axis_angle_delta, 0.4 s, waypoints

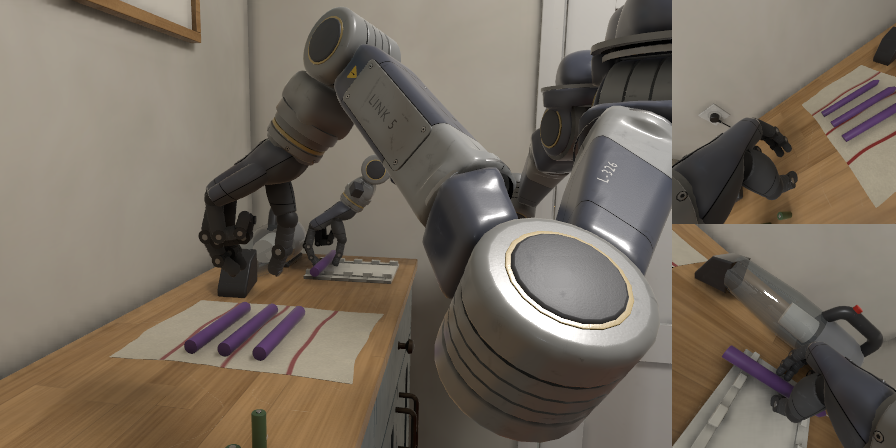R 568 -405 907, 0 0 -100, 100 3 0, 29, tips 15 25 124, 24 69 126, 6 69 126, -10 40 66, -21 40 59. L 469 223 1047, 0 -11 -99, -100 -1 0, 29, tips 15 -25 124, 24 -68 126, 7 -69 125, -10 -40 66, -22 -39 60. Base. Camera 240 751 1178, 25 -96 -16, -97 -25 0

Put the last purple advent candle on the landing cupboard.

right position: 0.0 0.0 0.1; gripper: 1.7; thumb: 0.0 0.5 0.0; index: 0.0 -0.6 0.0; middle: 0.0 -0.6 0.0; ring: 0.0 0.0 -0.1; little: 0.0 0.0 0.0
left position: 0.0 0.0 0.0; gripper: 2.9; thumb: 0.0 0.0 0.0; index: 0.0 0.0 0.0; middle: 0.0 0.0 0.0; ring: 0.0 0.0 0.0; little: 0.0 0.0 0.0
base: 0.0 0.0 0.0
